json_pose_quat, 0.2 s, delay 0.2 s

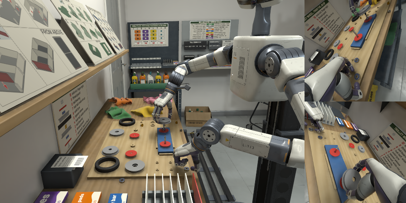R 469 -85 102, -1 0 -100, 82 58 0, 64, tips 15 7 124, 23 86 126, 6 87 125, -10 43 56, -22 41 51. L 407 243 19, -1 0 -100, -77 64 1, 21, tips 16 -21 106, 17 -71 107, 6 -44 73, -10 -40 65, -21 -40 59. Base. Camera 550 966 522, -2 -96 -29, -100 3 -2
{"right": {"position": [0.469, -0.085, 0.102], "rotation": [0.003, -0.459, -0.889, 0.000], "gripper": 0.064, "thumb": [0.015, 0.007, 0.124], "index": [0.023, 0.086, 0.126], "middle": [0.006, 0.087, 0.125], "ring": [-0.010, 0.043, 0.056], "little": [-0.022, 0.041, 0.051]}, "left": {"position": [0.407, 0.243, 0.019], "rotation": [0.002, 0.423, -0.906, -0.003], "gripper": 0.021, "thumb": [0.016, -0.021, 0.106], "index": [0.017, -0.071, 0.107], "middle": [0.006, -0.044, 0.073], "ring": [-0.010, -0.040, 0.065], "little": [-0.021, -0.040, 0.059]}, "base": [0.000, 0.000, 0.000]}

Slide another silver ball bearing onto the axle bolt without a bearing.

{"right": {"gripper": 0.050, "thumb": [0.015, 0.019, 0.124], "index": [0.022, 0.080, 0.126], "middle": [0.006, 0.080, 0.125], "ring": [-0.011, 0.042, 0.056], "little": [-0.022, 0.042, 0.051]}, "left": {"position": [0.407, 0.243, 0.008], "rotation": [0.001, 0.423, -0.906, -0.003], "gripper": 0.006, "thumb": [0.018, -0.033, 0.106], "index": [0.018, -0.062, 0.108], "middle": [0.006, -0.044, 0.074], "little": [-0.021, -0.039, 0.059]}}
